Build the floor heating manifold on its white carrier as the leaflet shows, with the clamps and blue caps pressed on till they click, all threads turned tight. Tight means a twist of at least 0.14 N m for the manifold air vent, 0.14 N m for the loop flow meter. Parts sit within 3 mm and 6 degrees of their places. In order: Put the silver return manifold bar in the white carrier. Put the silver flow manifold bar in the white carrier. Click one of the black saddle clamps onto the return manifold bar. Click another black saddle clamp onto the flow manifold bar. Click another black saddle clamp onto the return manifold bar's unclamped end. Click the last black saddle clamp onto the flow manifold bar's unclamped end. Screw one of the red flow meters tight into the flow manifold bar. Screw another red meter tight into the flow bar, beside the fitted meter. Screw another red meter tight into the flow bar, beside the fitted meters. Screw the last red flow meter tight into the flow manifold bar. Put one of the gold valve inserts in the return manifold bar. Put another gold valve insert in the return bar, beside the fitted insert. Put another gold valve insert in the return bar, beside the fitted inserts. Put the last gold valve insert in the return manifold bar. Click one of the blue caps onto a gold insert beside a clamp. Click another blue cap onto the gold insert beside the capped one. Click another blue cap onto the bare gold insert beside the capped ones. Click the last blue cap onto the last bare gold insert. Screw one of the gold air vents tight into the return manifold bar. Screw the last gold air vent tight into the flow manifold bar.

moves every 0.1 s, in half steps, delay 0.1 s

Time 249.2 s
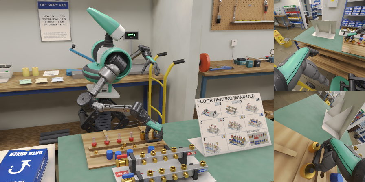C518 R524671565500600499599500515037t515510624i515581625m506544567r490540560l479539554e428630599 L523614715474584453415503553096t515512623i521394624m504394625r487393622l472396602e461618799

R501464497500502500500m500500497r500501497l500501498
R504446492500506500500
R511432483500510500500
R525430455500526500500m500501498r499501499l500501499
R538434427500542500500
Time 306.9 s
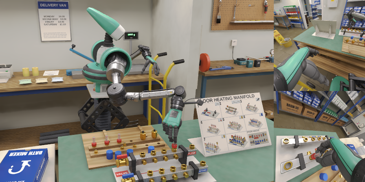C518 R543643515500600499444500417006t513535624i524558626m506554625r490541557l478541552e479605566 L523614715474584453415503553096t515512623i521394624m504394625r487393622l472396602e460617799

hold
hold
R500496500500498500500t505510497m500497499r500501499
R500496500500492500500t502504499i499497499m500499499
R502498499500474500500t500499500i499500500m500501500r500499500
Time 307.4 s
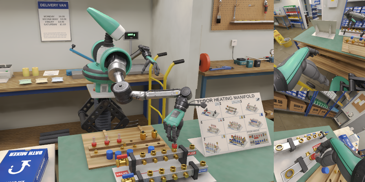C518 R543643515500600499435499424006t513535624i524558625m506554625r490542556l478542551e481604566 L523614715474584453415503553096t515512623i521394624m504394625r487393622l472396602e460617799

R502498499501452502500i500501500r500499501e458512499
R500498500501426502500t500498500i500502500m500502500
R500498500500406500500t500498500i500502500m500502500
R500498500502396499500t500496500i500504500m500504500e411528514
R498500501500394500500t501495500i500505500m500509500r500498503l500498504
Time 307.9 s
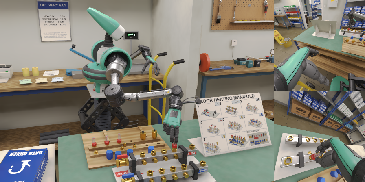C518 R543642515499600500489499401012t513532624i524561626m506557625r490542557l478542551e464610568 L523614715473584453415503553096t515512623i521394624m504394625r487393622l472396602e460617799

R497500499500394500500t502497500m500510500r500499506l500499503e429512516
R497502499500394500500m500506500l501498506
R499500498502394499500m500501500r500500503
R499502498502396499500r500500502l501499504
R499502498502396499500r500500502
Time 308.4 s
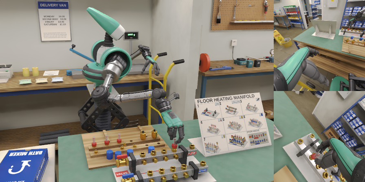C518 R543642515499600499575500433022t515529624i524565626m506566625r490540563l479539557e453611570 L523614715474584453415503553096t515512623i521394624m504394625r487393622l472396602e460617799

R500504500502394499500l500500502
R502502499502394499500r500500502
R502500499502394499500
R501500502503396501500
R501500502503400501500
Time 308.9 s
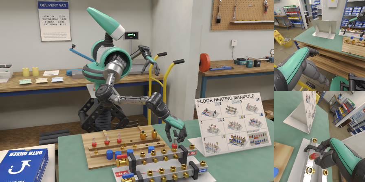C518 R543643514499600499598501521022t515529624i524565626m506565625r490540565l479539560e467604566 L523614715474584453415503553096t515512623i521394624m504394625r487393622l472396602e460617799

R501498502500418500500
R500498500500438500500
R499498498500464500500
R499496498500486500500
hold
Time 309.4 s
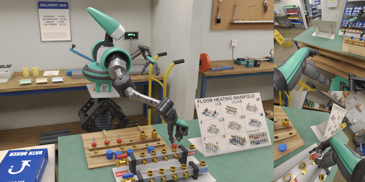C518 R544642514500600499571500570022t515529624i524565626m506565625r490540566l479539560e485592564 L523614715474584453415503553096t515512623i521394624m504394625r487393622l472396602e460617799

hold
hold
hold
R498498501t500502500i500497500m500499500
R497496499498502501500t500505500i500494500m500496501
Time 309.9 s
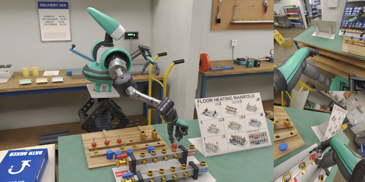C518 R543642514500600499571500570021t515529624i524565626m506565625r490540566l479539560e485593564 L523614715474584453415503553096t515512623i521394624m504394625r487393622l472396602e460617799

R497498499498504501500
R498500501500504500500t500504500i499494500m500495500
R500500500500510500500t500504500i499494500m500494500
R500500500500520500500t500504500i500494500m500494500
R500502500500538500500t500499500i500499499m500495500
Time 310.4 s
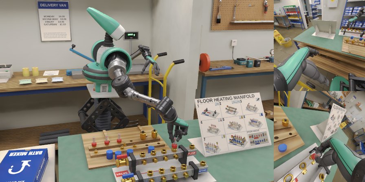C518 R543642515499600499577501564009t515534625i524557626m506558626r490540566l479539560e480596564 L523614715474584453415503553096t515512623i521394624m504394625r487393622l472396602e460617799

R499502498500558500500t501504499i499496499m500499499e420544505
R497502499500586500500t502509497i499495498m500498498r500500498l500500498
R497500499499606498500t502513496i498493498m500496497r500500497l501500497
R497500499499614498500m500494497
R498500501499614498500r500500497l501501497e438546529
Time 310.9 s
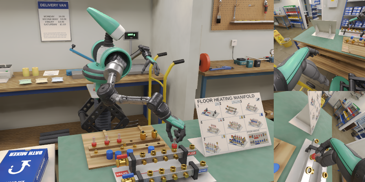C518 R543642515498600499600502492007t514536624i524556626m506558626r491540563l479539557e458608568 L523614715473584453415503553096t515512623i521394624m504394625r487393622l472396602e460617799

R500500500499614498500t502510497r500500497
R500500500499614498500l500500498
R500500500499614498500r499500497l500500498
R500500500499616498500
R500500500500618500500t503510497r500501497l500501498
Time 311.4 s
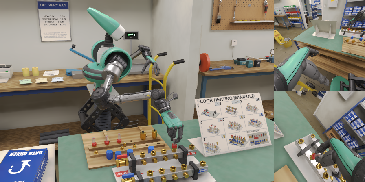C518 R543642515500600500546500411007t514536624i524556626m506558625r490540559l479540554e455613571 L523614715474584453415503553096t515512623i521394624m504394625r487393622l472396602e460617799

R500500500498620501500e575476479
R500500500498620501500
R500498500498616501500r499501499l500501498e596458482
R497498499500596500500
R497498499501568502500
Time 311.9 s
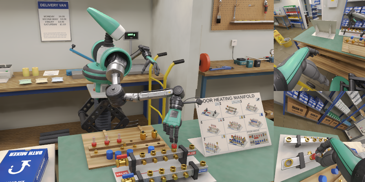C518 R543643515500600499449499414007t515536624i524556626m506558625r490541557l478541551e476606567 L523614715473584453415502553096t515512623i521394624m504394625r487393622l472396602e460617799

R497496499501538502500r500502499
hold
hold
R498498501t502510497i499494498m500497498
R498498501500492500500t501504499i500498499m500499499
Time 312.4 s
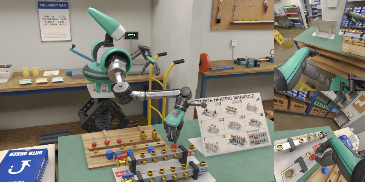C518 R543643515499600499435499424007t515535624i524556626m506557625r490543556l478542551e481604567 L523614715473584453415503553096t515512623i521394624m504394625r487393622l472396602e460617799

R498498501502472499500t500499500i500501500m500501500
R498498501502448499500m500501500
R498500501500422500500t500498500i499502500m500502500e428526504
R498500501500400500500t499498500i499502500m500503500
R500502500500390500500t499496500i500505500m500505500r500499501l500500501e403524514
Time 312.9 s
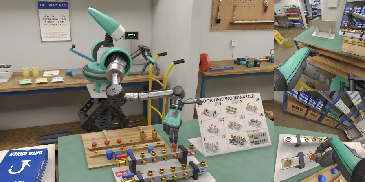C518 R543643515499600500472499404011t516533625i524559626m506559625r490543556l478542551e473608567 L523614715473584453415503553096t515512623i521394624m504394625r487393622l472396602e460617799

R499506498499388498500t500491500i500513499m500509500r500498503l500499501
R502512499499386498500t500490500i500513499m500510500r500497504l501498505
R502516499501390497500t500493500i500508499r500499506l500499503
R502518499501408497500i500502500r500499504l501499506e465502509
R502518499498430497500e479498504
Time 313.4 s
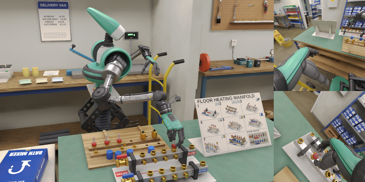C518 R543646515498600500569501427034t515522625i524572625m506571625r490541562l478540555e453612571 L523614715474584453415503553096t515512623i521394624m504394625r487393622l472396602e460617799

R500518500498452497500r500500502l501499504e488500503
R500514500501468497500r500500502l500500502
R501508502502482499500r500500502l500500501
Rr500500502
R500498500499498498500
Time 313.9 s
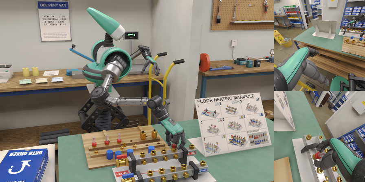C518 R544650515499600500585500448035t515522625i524572625m506571625r490540565l479539559e452612571 L523614715474584453415503553096t515512623i521394624m504394625r487393622l472396602e460617799

hold
hold
hold
R501500502t500506500i500495500m500495500
R501500502500502500500
R500500500500504500500i500494500m500495500
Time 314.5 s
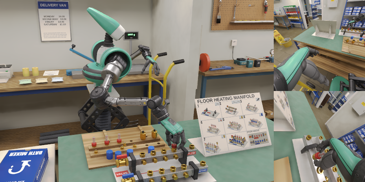C518 R544650515500600499585500448027t515526625i524568626m506568625r490540566l479539559e452613571 L523614715474584453415503553096t515512623i521394624m504394625r487393622l472396602e460617799

R500500500500504500500t500505500i500494500m500495500
R500500500500504500500t500505500i500494500m500495500
R500500500500504500500t500500499i500494500m500495500
R500500500500512500500i500494500m500501500
R500500500500522500500t500507498i499497499m500497499
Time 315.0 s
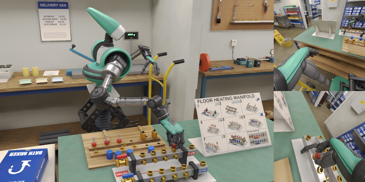C518 R544650515500600499582499443020t515527624i524561626m506563626r490540566l479539559e452613571 L523614715474584453415503553096t515512623i521394624m504394625r487393622l472396602e460617799

R500500500500538500500t502520495i499494497m500492496r500500498l500500498
R500500500500550500500t503525492i498492496m499489495r500500497l501500497
R500500500500560500500t503523493i498491497
R501498497500566500500t503525492i498489496m499488495r500500497l501501497e522496493
R501498497500568500500t503527490i498487495m500486494r500500497
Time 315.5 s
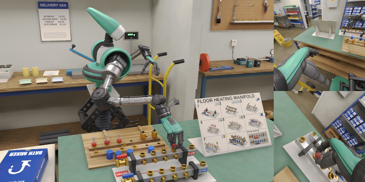C518 R544650515500600499549500413016t515531624i524561625m505563625r490540562l479539556e454614571 L523614715474584453415503553096t515512623i521394624m504394625r487393622l472396602e460617799

R501498497500568500500t504529488i498485494m500485493l500500498
R499498498500568500500r500500497l500500498
R499498498500568500500i497486495l500500498
R499498498500568500500r500501497l500501498e554486488
R499498498501566502500
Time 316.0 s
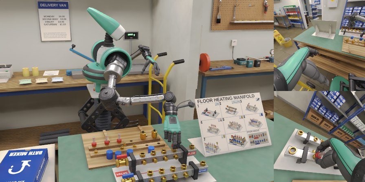C518 R544650515500600499490499401016t513531624i525559625m506564625r490540558l479540553e466613569 L523614715474584453415503553096t515512623i521394624m504394625r487393622l472396602e460617799

R496498498499556503500
R494498499500544500500t508529489i497488496r499501499l500501499
R496498501500526500500
R496498501500512500500t511529489m499483493r500501499l500501499
hold
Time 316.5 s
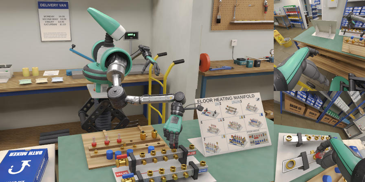C518 R544650514500600499458499409015t510531624i524557625m507564625r490542557l478542551e474610568 L524614715473584453415502553096t515512623i521394624m504394625r487393622l472396602e460617799

Rt513530488i497490495r500502499
hold
hold
R496498501501498502500t507516496i498494498m499491497r500499500
R496498501501494502500t499500500i500499500m500499500
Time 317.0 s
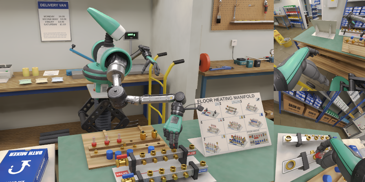C518 R544650514500600499458499409016t510531624i524558625m507564626r490543556l478542551e475610568 L524614715473584453415502553096t515512623i521394624m504394625r487393622l472396602e460617799

R496498501500474500500t499499500i500501500m500501500
R496500501502450499500t500499500i500501500m500502500
R497500502502422499500t500499500i500502500m500502500e430512506
R499500503500402500500t500499499i500502500m500503500
R499500503500408500500t502493500i500511500m500508500r500498502l501498502
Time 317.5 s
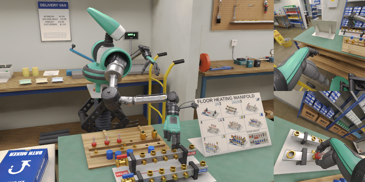C518 R544650515499600500508500400022t510527624i525562625m507567626r490542556l478542551e462613569 L523614715473584453415503553096t515512623i521394624m504394625r487393622l472396602e460617799

R499498503500428500500t503494500i500512500m500506500r500499506l500499503
R501498502499450498500t504496500i499509500m500503499r500499505l501498506
R501498502499468498500i499502500l500499505
R501500502501482497500m500499500r500500502l500500503
Rr500500502l500500502
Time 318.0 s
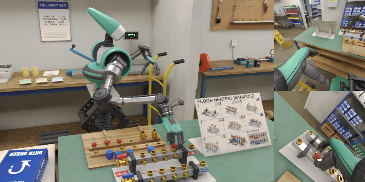C518 R544650515499600499547500412035t514522624i524572625m507572625r490541562l478540557e455614571 L523614715473584453415503553096t515512623i521394624m504394625r487393622l472396602e460617799

R500500500500498500500r500500502
Rr500500502
Rr500500502l500500501
Rr500500502
Rt501502500i500498500m500496499
R498498501t501504500i500495500m500494499
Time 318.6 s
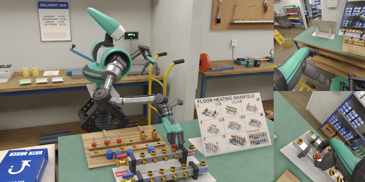C518 R544650515499600499548500412035t514522624i524571625m507571626r490540565l478540559e455614571 L523614715474584453415503553096t515512623i521394624m504394625r487393622l472396602e460617799

R498498501500502500500m500495500e496494498
Rt500503500i500495500m500496500
R500498500500504500500t500503500i500495500m500496500
Rt500503500i500495500m500495500
R500500500500504500500t500503500i500495500m499500500
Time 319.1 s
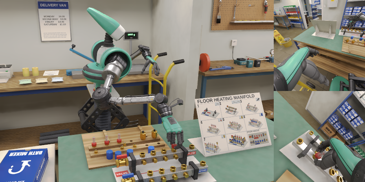C518 R544650515500600499546500411023t515527624i524564625m507565625r490540566l478540559e455613571 L523614715474584453415503553096t515512623i521394624m504394625r487393622l472396602e460617799

R500500500500512500500t500503500i500495500
R500500500500522500500t500499500i500497500
R500498500500536500500t501509498i499496498m500493498r500500499l501500499
R500500500500550500500t501516496i498493497m500490497r500500497l501500497
R499500498500564500500t501514496
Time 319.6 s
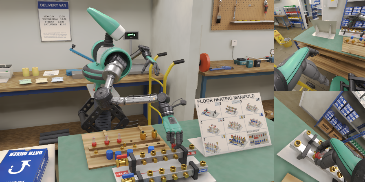C518 R544650515500600499528500404018t515530624i524560625m506564625r490540565l479540559e459614570 L523614715474584453415503553096t515512623i521394624m504394625r487393622l472396602e460617799

R498498497500570500500t502515495i498493497m500490496r500500497e553488489
R496498498500572500500t504518494i498492497m499488495r500500497l500500498
R496498498500572500500t506521493i498492497m499486494l500500498
R494498499500562500500t508524491i498491497m499485493r500500497l500501498
R492498498501546502500t509526490m499483492r500500497l501501498e540482495
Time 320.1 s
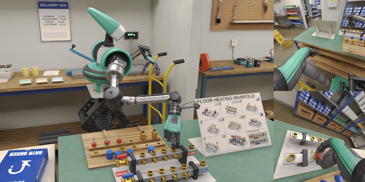C518 R545650514501600499467499406015t512531623i523556624m507565626r490540560l479540555e473611568 L524614715474584453415502553096t515512623i521394624m504394625r487393622l472396602e460617799

R491498501501526502500l500501498
R491498501501512502500t509527489i498492497m498481492r500501498l500501498
Rl500501498
R491498501501502502500
Rm499481492r499501499
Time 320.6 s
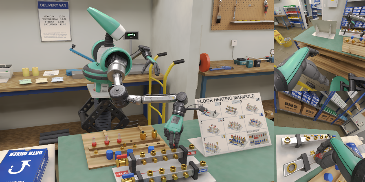C518 R545650514500600499452499412012t515532623i523555624m506564625r490541557l479542552e477609568 L524614715473584453415502553096t515512623i521394624m504394625r487393622l472396602e460617799

hold
Rt500518493i499495498m499485494
Rt495501500i500499500m500496499r501500500
R491496508t494491503i500502501m500503501
R491496508t494491502i500503500m500504500
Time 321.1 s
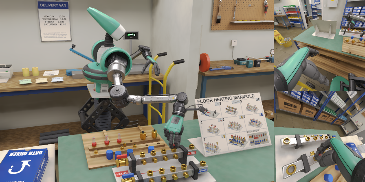C518 R545650513500600499452499412002t524540621i523553623m506562626r490542557l479542551e477609568 L524614715473584453415502553096t515512623i521394624m504394625r487393622l472396602e460617799

R493494507t493491502i500503500m500504500
R493482504t493492501i500502500m500503500
R495468503t494492501i500507500m500506500r499499502l500499501
R497452502t494487500i500516500m500510499r500497503
R496444505500494500500t497488501i501517501m500509500r499499506l500498505
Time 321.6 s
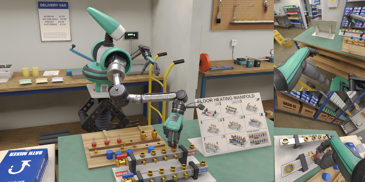C518 R543646514500600499451499413020t518529623i523559624m506568626r491541557l479542551e477608568 L523614715473584453415503553096t515512623i521394624m504394625r487393622l472396602e460617799

R476446518500474500500t498493501i501511501r500500504l500499504
R451456535500448500500r500500503
R427474546501430502500r500500502l500500502e378546526
R414492552501418502500r500500502e362544541
R412506556501414502500r500500502l500500502e357540559
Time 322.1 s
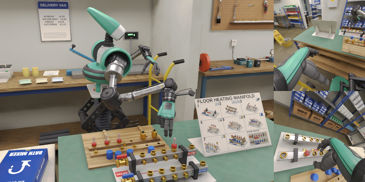C518 R533634522500600499488499401044t515518625i524576625m506577626r490540563l478540557e454616572 L523614715473584453415502553096t515512623i521394624m504394625r487393622l472396602e460617799

R413512558500414500500r500500502e362534577
R415518556500414500500l500500502e372524590
R415520556502414499500l501499502e388520599
R415522556502414499500e416528604
R414524559502412499500e432520600
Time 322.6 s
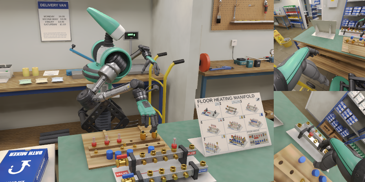C518 R510638536499600499560499420044t515518625i524576625m506577626r490540566l479539559e424623595 L523614715473584453415503553096t515512623i521394624m504394625r487393622l472396602e460617799

R416528558502412499500e442506589
R417528555502414499500e466512575
R416528554503414501500e488522561
R418528554503416501500e510536548
R428526550502424499500e523538535
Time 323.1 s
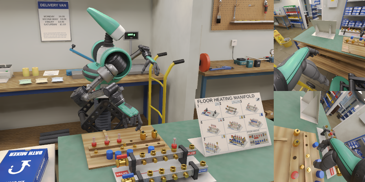C518 R488645551499600498599501485044t515518625i524576625m506577626r490540566l479539560e417628614 L523614715474584453415503553096t515512623i521394624m504394625r487393622l472396602e460617799

R441524542503436498500e527536523
R458518530503454501500e526526509
R473512520503470501500e524522503
R485506510503484501500e522518500
R493504504503492501500e518514498
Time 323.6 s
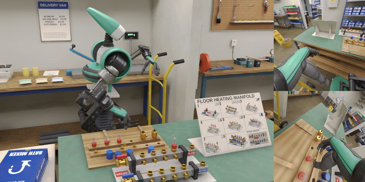C518 R476649559500600499596500528044t515518625i524576625m506577626r490540566l479539560e423635618 L523614715474584453415503553096t515512623i521394624m504394625r487393622l472396602e460617799

hold
hold
hold
R500516500t500505500i500495500m501494500e515514504
R501532497498500501500e530526513
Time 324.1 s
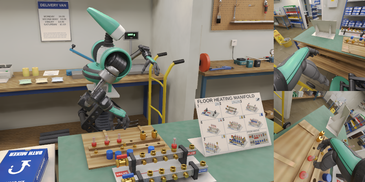C518 R476650559500600499596500530043t515518625i524576625m506576626r490540566l479539560e425637618 L523614715474584453415503553096t515512623i521394624m504394625r487393622l472396602e460617799

R502540499t500505500i500495500m500494500e537530516
R502540499t500505500i500495500m500494500e535526517
R500536500t500505500i500495500m500494500e532522515
R500528500t500505500i500495500m500494500e524516511
R498516501t500505500i500495500m500494500
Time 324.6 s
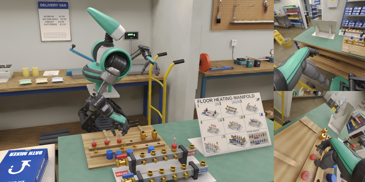C518 R476660559500600499596500529026t515526625i524567625m507566626r490540566l479539560e434643622 L523614715474584453415503553096t515512623i521394624m504394625r487393622l472396602e460617799

Rt500505500i500495500m500494500
R500498500t500505500i500495500m500494500
Rt500505500i500495500m500494500
Rt500505500i500495500m500494500
Rt500505500i500495500m500498499
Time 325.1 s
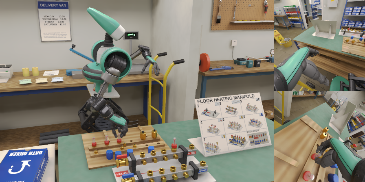C518 R476661559500600499596501529011t515533625i524559625m506558626r490540566l479539560e434644622 L523614715474584453415503553096t515512623i521394624m504394625r487393622l472396602e460617799

Rt500500499i500495500
hold
Rt500507498i499498499m500495498l500500499
Rt500510498r500500498l500500498
R500498500r500500497l500500497
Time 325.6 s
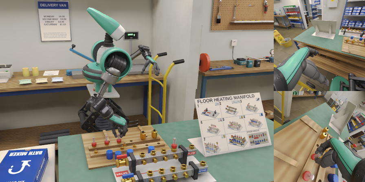C518 R476661559500600499596501529008t515533625i524556626m507556625r490540566l479539559e434644622 L523614715474584453415503553096t515512623i521394624m504394625r487393622l472396602e460617799

R500484500i499498499e512504492
R502466499i499497499r500500497l501500497
R512450489t500507498l500501498e492486467
R525442476e469468446
R546442457m499495498r499501499l500501499e462450425
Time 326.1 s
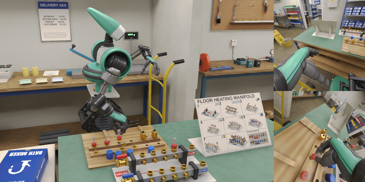C518 R477653558500600498596501529008t515534625i524557626m507557626r491540561l479540555e433641616 L523614715474584453415503553096t515512623i521394624m504394625r487393622l472396602e460617799

R565446442t500508498r499501499l500501499e467438407
R579450431i499496499r500501498e472420396
R583458426t500509497i499495498m500495498r500501498l500501498e492420395
R586464424e527440403
R588470422r500501498
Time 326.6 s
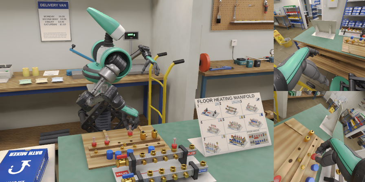C518 R495641542499600500595501530007t515534625i523557625m506556626r490541559l478541553e430623590 L523614715474584453415503553096t515512623i521394624m504394625r487393622l472396602e460617799

R589474421t500509498
R589478421
R588482422
R584486425
R576492433
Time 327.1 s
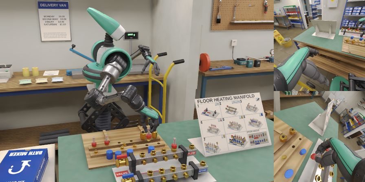C518 R518635522499600500595501530007t515534625i524556625m507556626r490542558l478541553e451612571 L523614715474584453415503553096t515512623i521394624m504394625r487393622l472396602e460617799

R562498445
R541506461
R523512477
R509510489
R504504495
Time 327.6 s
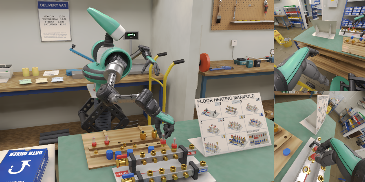C518 R531636511499600499596501530007t515534625i524556625m507556626r490542558l478541553e462606566 L523614715474584453415503553096t515512623i521394624m504394625r487393622l472396602e460617799

hold
hold
hold
R500498500e509510503
Re522520507
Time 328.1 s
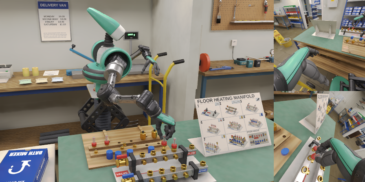C518 R531637511500600499596501530007t515534625i524556625m507556626r490542558l478541553e463607567 L523614715474584453415503553096t515512623i521394624m504394625r487393622l472396602e460617799

Re528526510
R501500502e530524509
Re531524511
Re533520509
Re530516509
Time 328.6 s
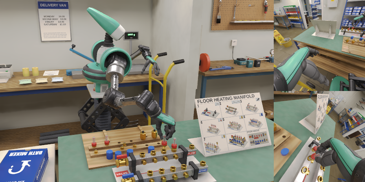C518 R531637511500600499596500529007t515534625i524556625m507556626r490542558l478541553e471613569 L523614715474584453415503553096t515512623i521394624m504394625r487393622l472396602e460617799

hold
hold
hold
R499508503497500502500
R501518504493500504500
R499524503492500503500
